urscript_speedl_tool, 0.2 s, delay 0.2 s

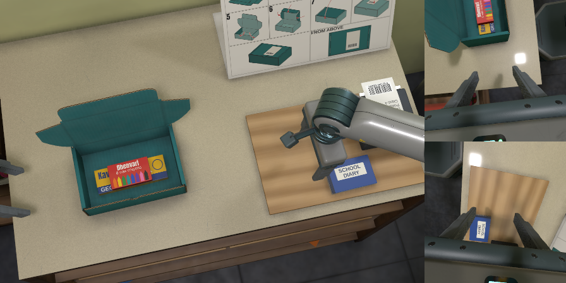R 221 1211 377, -1 100 1, -24 -1 97, 92. L -405 1194 288, 33 94 9, 24 0 -97, 83. Base. Camera 1324, 0 95 32, 100 0 0

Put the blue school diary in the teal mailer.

speedl(in_tool([-0.125, -0.052, 0.006, 0.00, 0.00, 0.00]), a=5) # right
rq_move(72) # right
speedl(in_tool([0.002, 0.001, 0.000, 0.00, 0.00, 0.00]), a=5) # left
rq_move(90) # left
set_base([0.000, 0.000, 0.00])
